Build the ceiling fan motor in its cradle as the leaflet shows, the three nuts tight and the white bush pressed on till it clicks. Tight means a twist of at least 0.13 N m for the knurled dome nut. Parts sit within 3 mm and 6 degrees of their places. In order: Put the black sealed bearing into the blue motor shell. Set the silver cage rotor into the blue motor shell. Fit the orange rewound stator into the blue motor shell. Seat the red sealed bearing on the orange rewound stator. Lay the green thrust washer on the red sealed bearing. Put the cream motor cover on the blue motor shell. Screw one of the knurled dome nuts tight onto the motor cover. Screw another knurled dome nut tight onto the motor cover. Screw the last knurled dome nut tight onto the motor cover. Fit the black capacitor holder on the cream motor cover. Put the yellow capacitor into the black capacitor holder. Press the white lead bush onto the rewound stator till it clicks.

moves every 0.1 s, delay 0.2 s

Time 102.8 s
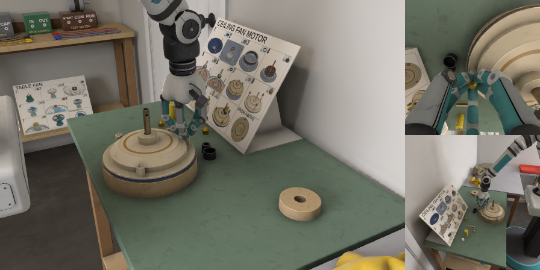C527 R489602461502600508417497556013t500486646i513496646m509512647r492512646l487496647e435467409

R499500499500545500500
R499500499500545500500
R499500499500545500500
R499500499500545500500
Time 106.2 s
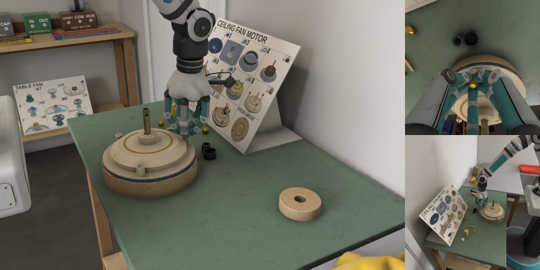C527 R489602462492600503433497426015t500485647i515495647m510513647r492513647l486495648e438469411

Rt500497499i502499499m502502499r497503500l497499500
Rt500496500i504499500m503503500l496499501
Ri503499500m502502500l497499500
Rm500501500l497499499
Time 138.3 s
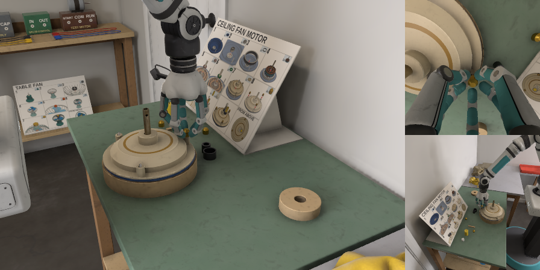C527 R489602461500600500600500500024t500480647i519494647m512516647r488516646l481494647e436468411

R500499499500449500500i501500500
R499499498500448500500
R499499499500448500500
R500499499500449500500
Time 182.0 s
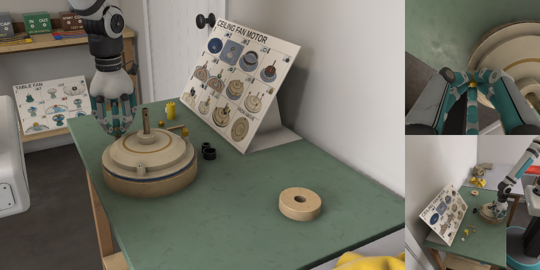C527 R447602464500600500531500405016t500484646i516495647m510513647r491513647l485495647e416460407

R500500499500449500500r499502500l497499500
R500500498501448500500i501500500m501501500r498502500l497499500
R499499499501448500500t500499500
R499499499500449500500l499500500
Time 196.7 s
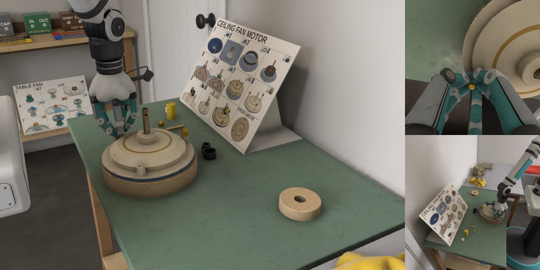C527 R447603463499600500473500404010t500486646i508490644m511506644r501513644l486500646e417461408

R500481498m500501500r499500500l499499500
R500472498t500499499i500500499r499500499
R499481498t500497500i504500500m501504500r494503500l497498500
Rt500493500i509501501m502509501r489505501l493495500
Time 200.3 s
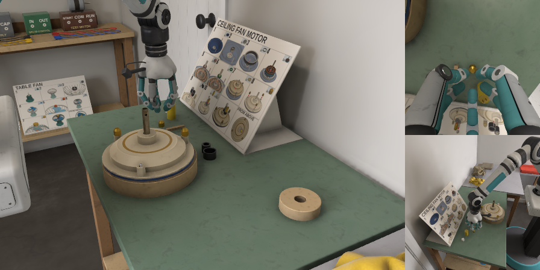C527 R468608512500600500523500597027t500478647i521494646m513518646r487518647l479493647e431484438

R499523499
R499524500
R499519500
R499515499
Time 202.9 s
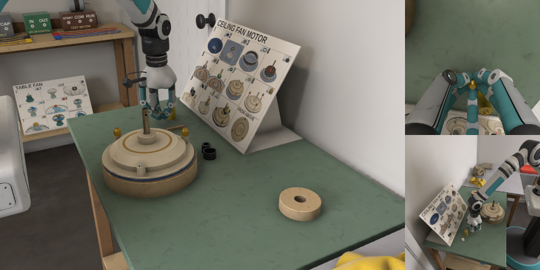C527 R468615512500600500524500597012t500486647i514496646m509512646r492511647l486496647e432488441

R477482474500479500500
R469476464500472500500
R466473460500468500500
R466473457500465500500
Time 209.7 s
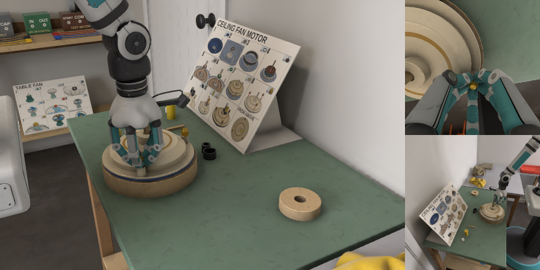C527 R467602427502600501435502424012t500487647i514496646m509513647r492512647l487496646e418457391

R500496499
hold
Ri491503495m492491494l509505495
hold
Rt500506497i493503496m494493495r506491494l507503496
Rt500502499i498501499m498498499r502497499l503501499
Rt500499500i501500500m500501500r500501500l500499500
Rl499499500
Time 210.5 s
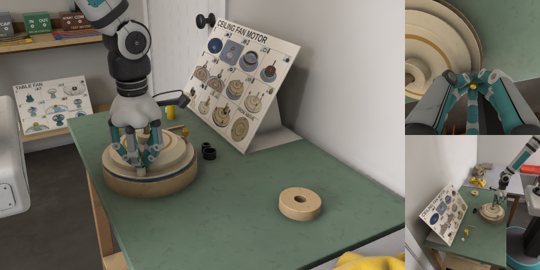C527 R467602427502600501434502425013t500487647i514496646m509513647r491512647l486497647e418457391

Rm500501499r500500499
Rt500499499i501499499m500501499r500500499l499500499
Rt500497499i503499499m502502499r498502499l497499499
Rt500494500i505498500m503503500r497504499l496499500
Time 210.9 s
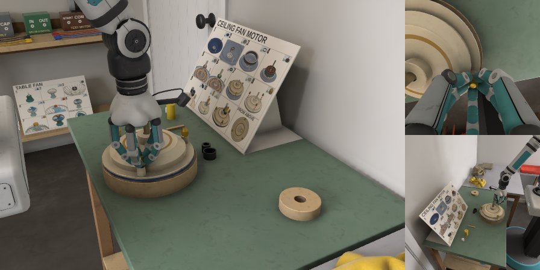C527 R467601427502600501434502425016t500486647i515496646m510514647r490514648l485495647e417457391

Ri504498501r498503499
Ri502499501m501501501r499501500
R500499499500497500500m500499500l499499500
R500499499500478500500
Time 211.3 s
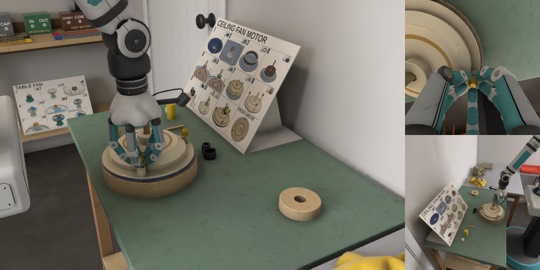C527 R467601427502600501434502425024t500481646i519494646m512517647r488517647l482495647e417457391

R500499499500458500500
R499500499499449499500
R499500499499448499500
R500499499499448499500
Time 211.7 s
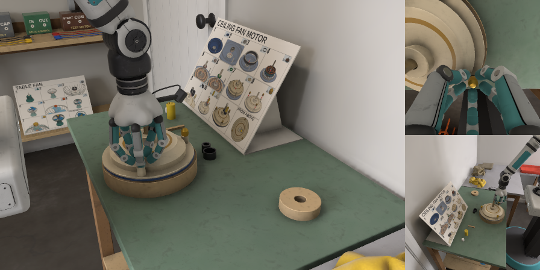C527 R467601428501600502461502408024t500480647i520494646m512516647r488516647l481494647e417457391

R501499499500448499500
R500499499500447500500
R500499499499447500500
R500499499499448499500
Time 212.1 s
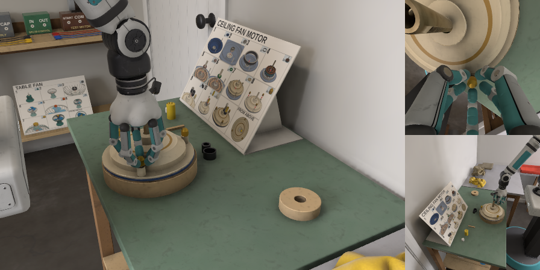C527 R467601428502600501529501404024t500480647i520494646m512516647r488516647l481494647e417457391

R500500499499448499500
R500500498500447499500
R500499499500447499500
R500499499499448499500
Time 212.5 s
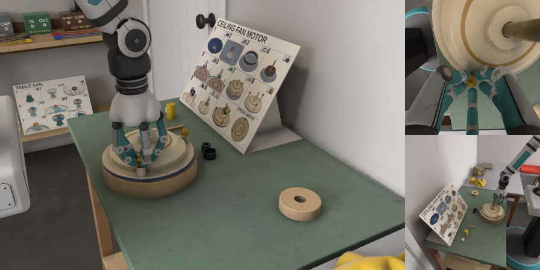C527 R467601428502600501589499454024t500480647i520494646m512516647r488516647l481494647e417457391

R499500499499448499500
R499500499499448500500
R500499499499448500500
R500499499499447499500
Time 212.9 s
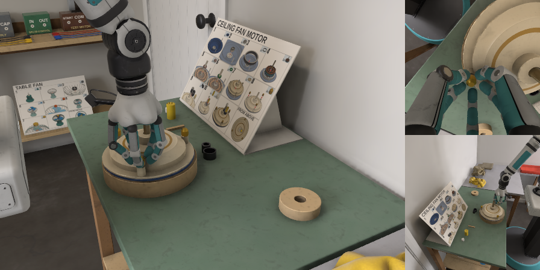C527 R467601428502600502591498541024t500480647i519494646m512516647r488516647l481494647e417457391

R500499499499447499500
R500499499499448499500
R500499499500448499500
R499499499500447499500
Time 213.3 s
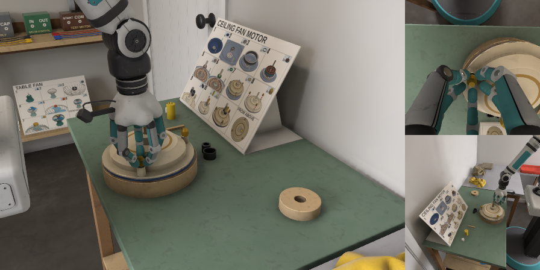C527 R467601427501600501544498590024t500480647i519494646m512516647r488516647l481494647e417457391

R499500498499447499500
R500500498499448499500
R500500499499448499500
R500499499499448499500
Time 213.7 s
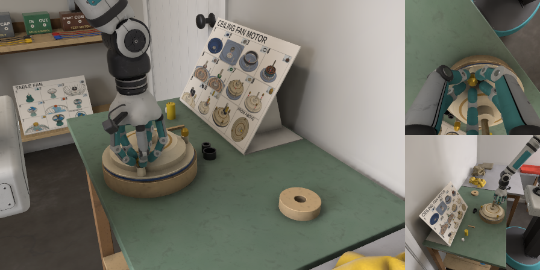C527 R467601427502600502457499590024t500480647i519494646m512516647r488516647l481494647e417457390

R500499499499447499500
R500499499499447499500
R500500499499448500500
R500499499499448500500
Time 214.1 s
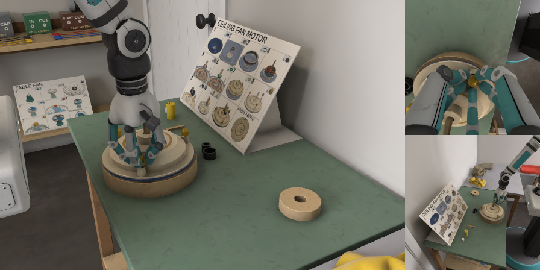C527 R467601427502600501405501532024t500480647i519494646m512516647r488516647l481494647e417457391

R500499499500461499500
R500499499500483499500
R499499499500496500500
hold
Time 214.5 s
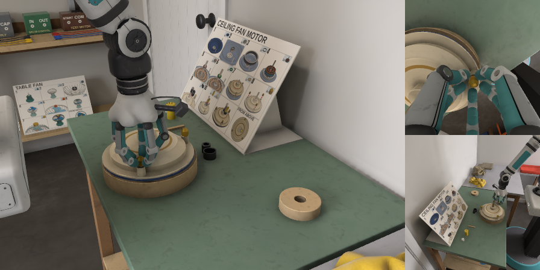C527 R467601428502600501407502462024t500480647i519494646m512516647r488516647l481494647e417457391

R500500499
Rr500499500
R500500498t500504500i497501500m497497500r503496500l504501500
R500501498500501501500t500505500i496501500m497496500r503495500l505502500
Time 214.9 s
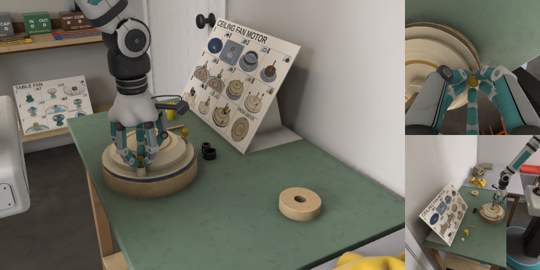C527 R467601428502600501409502459024t500480647i519494646m512516647r488516647l481494647e417457391

R499502498t500505500i495501500m497496500r504495500
R500502498500500501500t500505500i495501500m497495500r504495500l505502500
R500501498500513501500t500501500i495502500m496495500r501499499l505502500
R500500498499535501500i495502500m499499500l501500500
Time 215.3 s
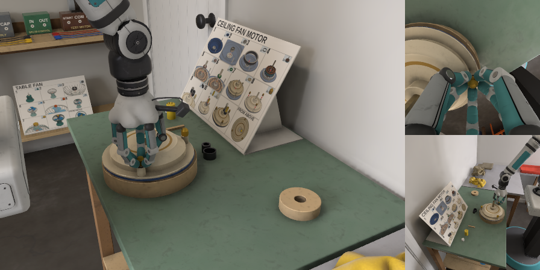C527 R467602427501600501408501460016t500484647i516495647m510513647r490513647l485495647e418457391

R500500499499549500500t500504498i497502498m497496497r504494496l504501497
R500501499500553500500t500508496i493503495m494493494r507489494l510502494
R500500499500553500500t500509495i490505492m492490492r509487492l513503492
R500500499500552500500t500508496i490505493r508488493l512502493
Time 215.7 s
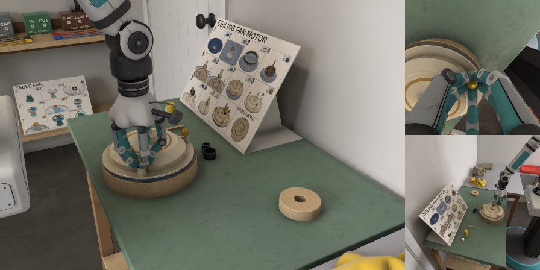C527 R467602427500600500400500503015t500485647i514495648m509512648r491513647l485496647e419457392

R500500499500552500500
R500499499500553500500
R500499499500553500500m492491494
R500499498500553500500
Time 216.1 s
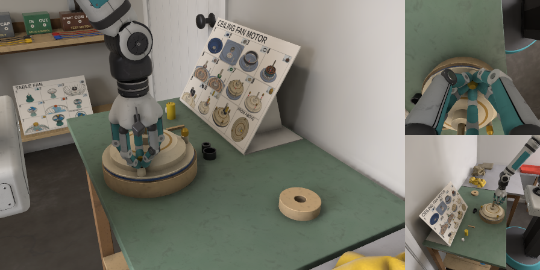C527 R467602427500600500425500566012t500486646i513495646m509511647r492512647l486497646e419457392

R500500498501553500500
R500500499501552501500
R500499499500552501500
R500499499500553500500
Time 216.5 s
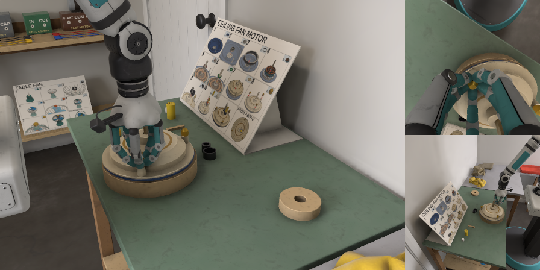C527 R467602427500600500495500600012t500486647i513495646m509511647r492512647l487497646e419457392

R500499499500553500500i491506494m491491493l511501494
R500499498500552500500
R500500498500552501500
R500500499500553501500
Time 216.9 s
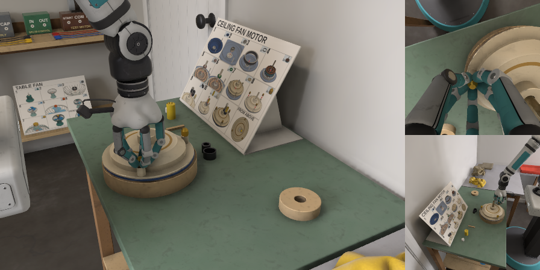C527 R467602427500600501575500566012t500486647i513495646m509511647r492512647l487496646e419457392

R500499498500553500500
R500499498500553500500
R500500499500553500500
R500500499500552500500
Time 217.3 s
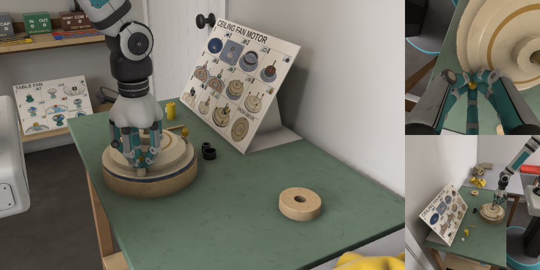C527 R467603427500600500600500502012t500486647i514495646m509511647r492511647l487496646e419457392

R500499498500552500500
R500499498500553500500i490507495m491492494r507489494l511500495
R500500499500553500500
R500500499500553500500
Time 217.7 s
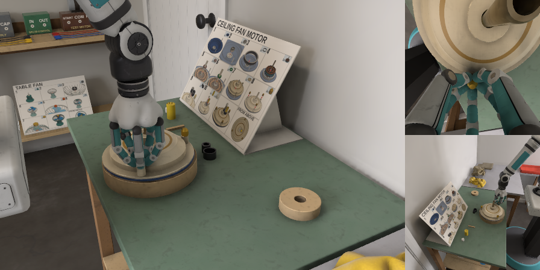C527 R467603427500600500564500423012t500486647i514495646m509511647r492511647l487496646e419457392

R499500498500552500500i491506494l512502494
R499500498500552500500
R499500499500553500500
R499500499500546500500
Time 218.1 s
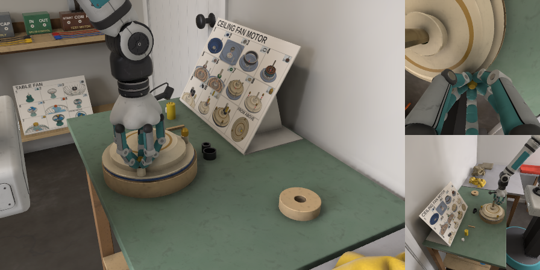C527 R467603427500600500500500400012t500486647i513495647m507511647r490511648l486495647e419457392

R500500498500526500500
hold
R499500499500501500500t500509495m493491494r509490493
hold
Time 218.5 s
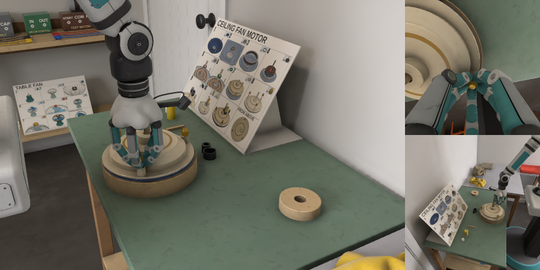C527 R467603427500600500435500424012t500486647i513495646m507511647r491511648l487495647e419457392

hold
R500498498t500506497i494504496m496494496r506493495l508502496
R500496498500496500500t500501499i498501499m499499499r501498499l502500499
R500496499500478499500t500499500i501500500m500501500r499500500l500500499
R500496499501458499500m500501500r500501500l499500500
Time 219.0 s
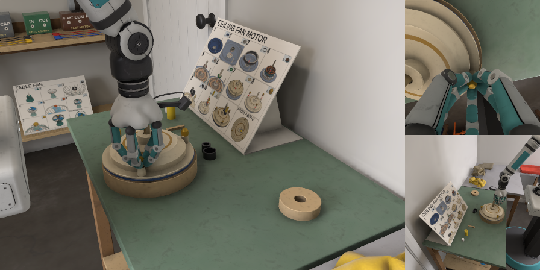C527 R467602427500600500433500426012t500486647i513495646m508511647r491511648l486495647e419457392

R500497499501449500500i501500500m501500500r500501500
R500499499500448500500t500499500i501499500m501500500l499500500
R500500499500448500500t500496499i503498499m503502499r498503499l497499499
R500500499500447500500t500495499i505498499m503504499r497505499l496499499
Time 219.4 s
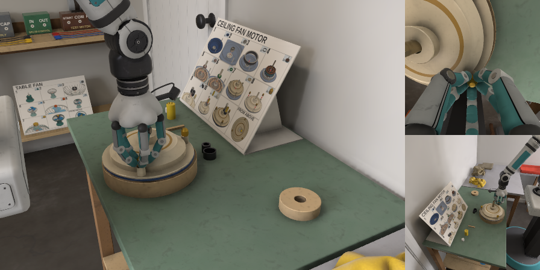C527 R467601427500600500489500401016t500484647i515495647m509513647r490512648l485494647e418457391

R500499499500447500500t500497500i504499500r498504499
R500499499501448500500t500499500i502500500m502502500l498500500
R500499499501448500500
R500499499500447499500i500500501r501500500
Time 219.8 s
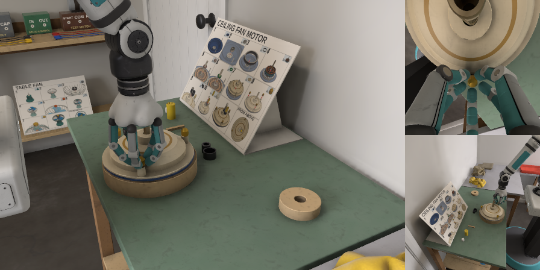C527 R467602427500600500564500423024t500479647i519493646m511516646r488516647l481493646e418457391

R500499499500447499500
R500499499500448500500
R500500499500448500500i499500500
R500500499500447500500
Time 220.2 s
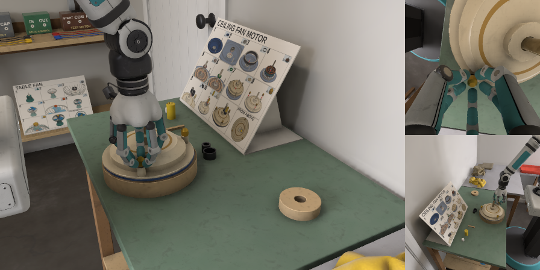C527 R467601427500600500600500492024t500480646i520494647m512516646r488516647l481494646e418457391

R499499499500447500500
R500499499500448500500
R500499499500448500500
R500500499500447500500
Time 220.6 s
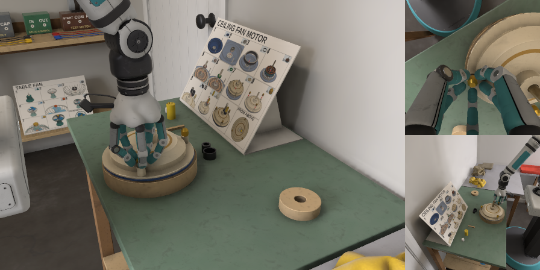C527 R467601427500600500576500565024t500480646i519494647m512516646r488516647l481494646e418457391

R500500499500447500500
R500499499501448500500
R500499499501448500500
R500499498500447499500
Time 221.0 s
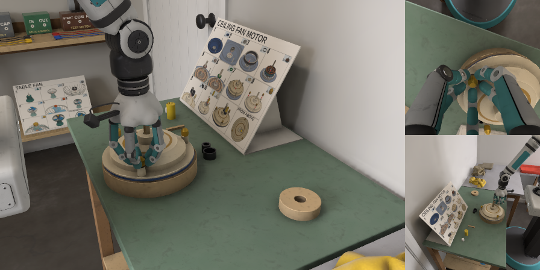C527 R467602427500600500516500599024t500480646i519494647m512516646r488516647l481494646e418457391

R500499499500447499500
R499499499500448500500
R499500499500448500500
R500500499500447499500
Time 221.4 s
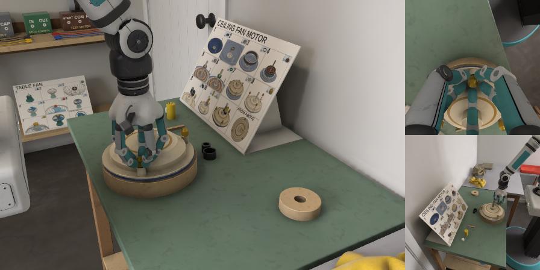C527 R467601427500600500433499574024t500480646i519494647m512516646r488516647l481494646e418457391

R500499499500447499500
R500499499500448500500
R500499499500448500500
R500499499501461500500
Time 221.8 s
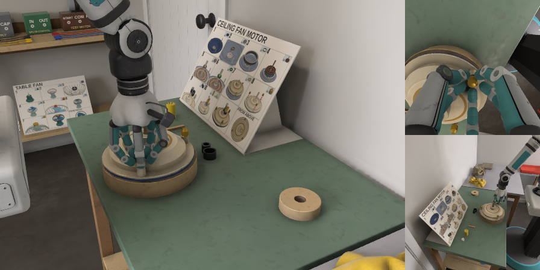C527 R467602427500600500401500513024t500480646i519494647m512516646r488516647l481494646e418457391

R499500498501483500500
R500500498500496500500
R500499499
Rr501499500
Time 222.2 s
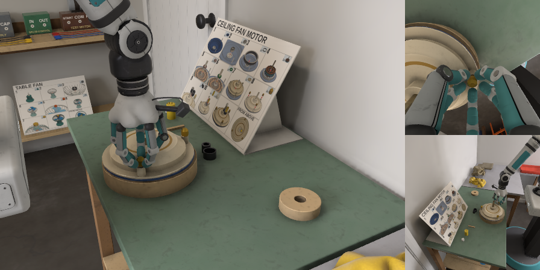C527 R467602427500600501408500460024t500480646i519494647m512516646r488516647l481494646e418457391

R500500499t500504500i496502500m498497500r503496500l503501500
R500501499t500505500i495502500m497496500r503495500l504502500
R500501499t500505500i495502499r503495499l504502500
R499501500500501500500t500505500i494502499m497496500r504495499l505502500
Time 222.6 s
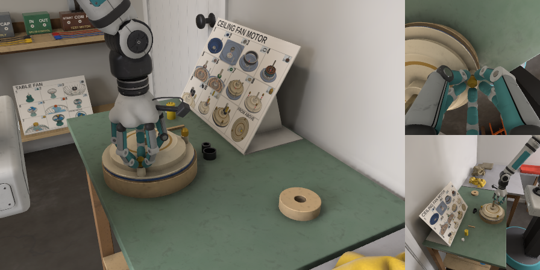C527 R467602427500600500409500459021t500482647i518494647m511515647r490515647l482494647e418457391

R499501500500514500500t500505500i495502500m497496500r501499499l505501500
R500501499500535500500t500500499i499500500m500500499l505501500
R500501499500549500500t500503498i495502497m497496497r502495497l503501498
R499501499500553500500t500506496i491503494m494492494r506490495l508502495
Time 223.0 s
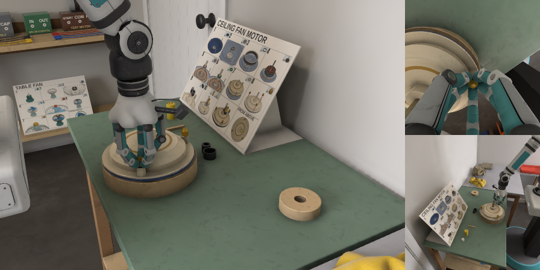C527 R467602427500600500403500474014t500485648i514495648m510513648r492513647l486496647e419457392

R499500499500553500500t500509495i488504492m492490493r507488493l510503493
R500500499500553500500i489505493m493491494r506489494
R500500499500553500500t500508496l509504494
R500499499500552500500
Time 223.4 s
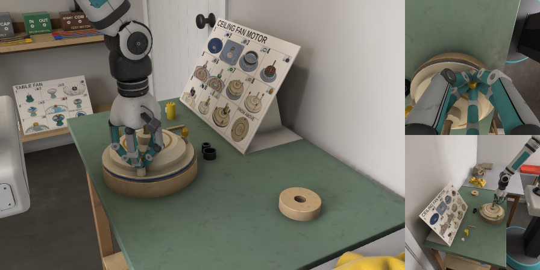C527 R467602427500600500414500551013t500485646i513495647m509512646r493512647l487495646e419457392

R500499499500552500500
R500499499500553500500
R499500499501553500500
R499500499501552500500
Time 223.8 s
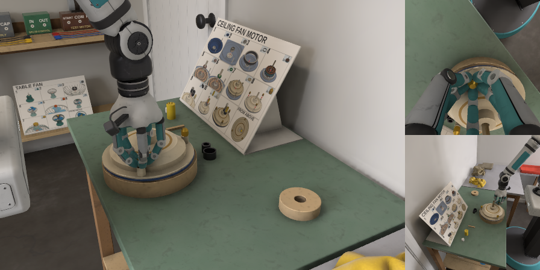C527 R467602427500600500476500597013t500485646i513495647m509512646r493512647l487496646e419457392

R500499499500552500500
R500500499500553501500
R500500499500553500500
R500499499500553500500
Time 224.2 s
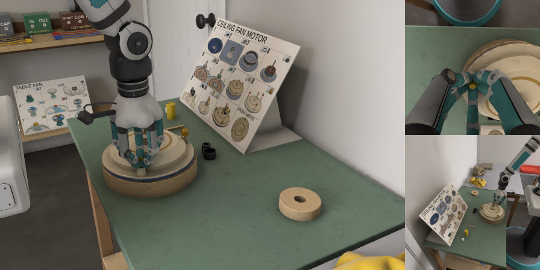C527 R467603427500600500552500585013t500485647i513495646m509512646r492512647l487496646e419457392

R500499499500553500500
R500500499500553500500
R500500499500552500500m495491495r505489494
R500499499501552500500
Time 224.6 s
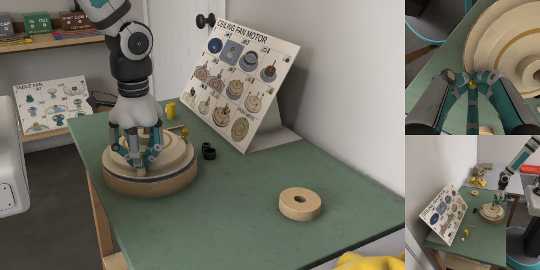C527 R467603427500600500598500521013t500485647i513495646m509512646r493512647l487496646e419457392

R500500499501553500500
R500500499500553500500
R500499499500552500500
R500500499500552500500
